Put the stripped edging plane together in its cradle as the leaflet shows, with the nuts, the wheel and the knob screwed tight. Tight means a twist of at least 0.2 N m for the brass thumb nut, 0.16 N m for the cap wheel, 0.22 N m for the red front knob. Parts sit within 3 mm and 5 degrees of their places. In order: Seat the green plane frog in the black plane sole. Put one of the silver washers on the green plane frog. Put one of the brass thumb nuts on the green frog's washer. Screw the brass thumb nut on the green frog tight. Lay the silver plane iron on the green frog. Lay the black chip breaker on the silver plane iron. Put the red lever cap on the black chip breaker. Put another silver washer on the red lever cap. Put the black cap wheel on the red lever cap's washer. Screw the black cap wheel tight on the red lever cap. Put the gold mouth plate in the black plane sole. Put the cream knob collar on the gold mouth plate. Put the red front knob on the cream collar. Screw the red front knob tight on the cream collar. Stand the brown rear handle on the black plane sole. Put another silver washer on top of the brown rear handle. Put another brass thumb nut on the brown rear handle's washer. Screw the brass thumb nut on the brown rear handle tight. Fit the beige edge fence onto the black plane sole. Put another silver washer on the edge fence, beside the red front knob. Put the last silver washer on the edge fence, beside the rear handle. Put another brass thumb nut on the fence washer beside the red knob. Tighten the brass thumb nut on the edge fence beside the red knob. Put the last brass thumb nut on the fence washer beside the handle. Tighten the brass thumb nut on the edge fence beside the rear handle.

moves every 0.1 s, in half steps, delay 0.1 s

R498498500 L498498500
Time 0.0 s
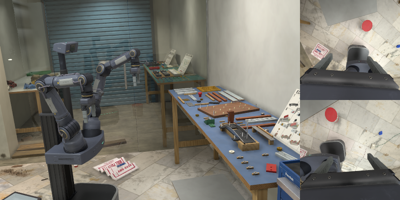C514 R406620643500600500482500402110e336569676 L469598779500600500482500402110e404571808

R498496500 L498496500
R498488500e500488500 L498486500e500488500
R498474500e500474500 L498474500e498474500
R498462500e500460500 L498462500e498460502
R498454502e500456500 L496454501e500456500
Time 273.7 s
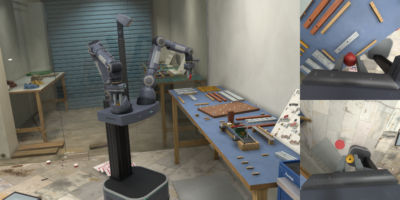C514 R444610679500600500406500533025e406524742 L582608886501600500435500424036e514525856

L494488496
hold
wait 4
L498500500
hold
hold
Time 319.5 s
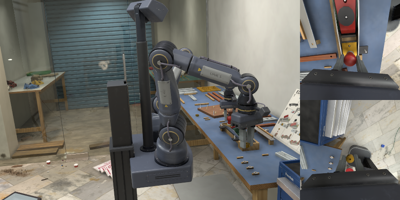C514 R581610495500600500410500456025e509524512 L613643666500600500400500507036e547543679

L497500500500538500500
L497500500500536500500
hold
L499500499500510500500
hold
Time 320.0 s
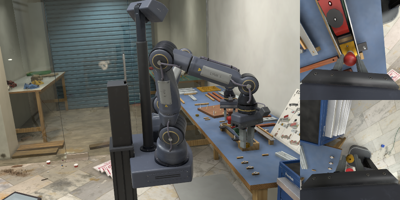C514 R581610495500600500410500456025e509524512 L613643666501600500404501529036e547543680

hold
L499500499500504500514
L499500499500504500508
hold
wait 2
L497498500
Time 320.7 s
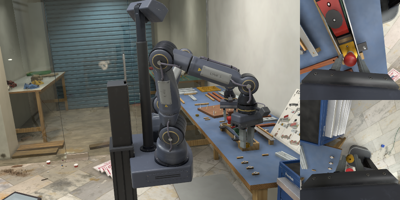C514 R581610495500600500410500456025e509524512 L613643666500600500405500531044e547543680

L497494500
L497480500
L499462501500496500500
L500446506500488500500
L502440513500476500500
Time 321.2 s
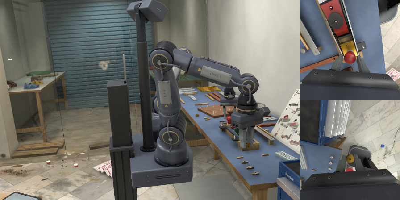C514 R581610495500600500410500456025e509524512 L613635667500600500403500526044e545541679

L505450521500456500500
L507464528500440500500
L510474531499434501500
L512478532500432500500
L509486532500432500500
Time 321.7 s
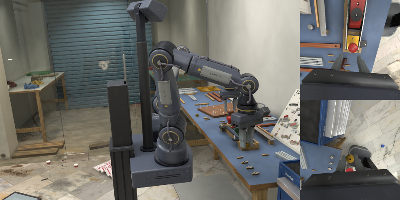C514 R581610495500600500410500456025e509524512 L616627673500600500402500479044e543539677

L509492532500430500500
L509496532500432500500
L510498531500432500500
L510498531500432500500
L510500531500434500500
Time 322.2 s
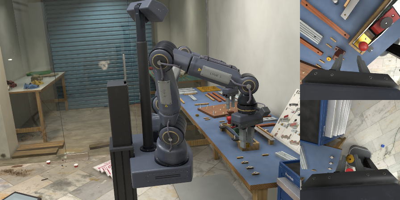C514 R581610495500600500410500456025e509524512 L619626681500600500433500426044e545540676

L509498532500432500500
L509498532500432500500
L509498532500432500500
L510498531500434500500
L509496529500436500500
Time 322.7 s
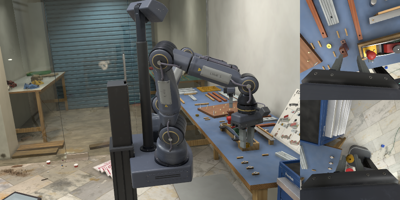C514 R581610495500600500410500456025e509524512 L621626690500600500486500401044e549542675

L507500525500442500500
L505510521500456500500
L504518514500470500500
L500522506
L499520501501496499500
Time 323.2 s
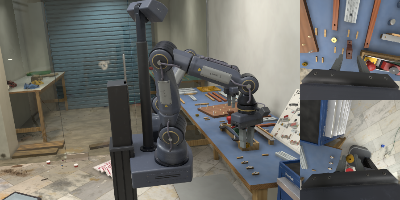C514 R581610495500600500410500456025e509524512 L623629694499600500521500402044e552544675

hold
L497502500500500500500
hold
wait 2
L497508500501498499495
L496520502501496499500
